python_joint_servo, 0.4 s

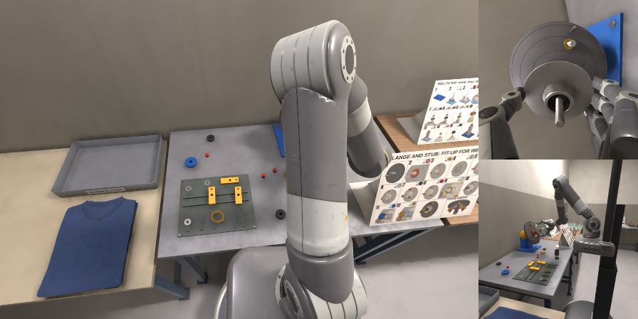R joints -19 37 -58 136 104 87 35, 615 -158 1099, 90 15 -42, -44 29 -85, 122, tips 0 -72 176, 30 67 178, 0 73 178, -30 65 178. Torso joints 835. Base. Head 0 54. Camera 14 156 1695, 59 0 -81, 0 -100 0
arm.servo_j([-0.327, 0.653, -1.005, 2.373, 1.817, 1.519, 0.603])
arm.gripper.move(0.122)
arm.move_thumb(0.000, -0.072, 0.176)
arm.move_index(0.030, 0.067, 0.178)
arm.move_middle(0.000, 0.073, 0.178)
arm.move_ring(-0.030, 0.065, 0.178)
torso.move(0.835)
base.move(0.000, 0.000, 0.000)
head.move(-0.001, 0.940)

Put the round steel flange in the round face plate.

arm.servo_j([-0.325, 0.712, -0.965, 2.310, 1.878, 1.502, 0.636])
arm.gripper.move(0.107)
arm.move_thumb(0.000, -0.037, 0.175)
arm.move_index(0.030, 0.045, 0.178)
arm.move_middle(0.000, 0.049, 0.180)
arm.move_ring(-0.030, 0.043, 0.178)
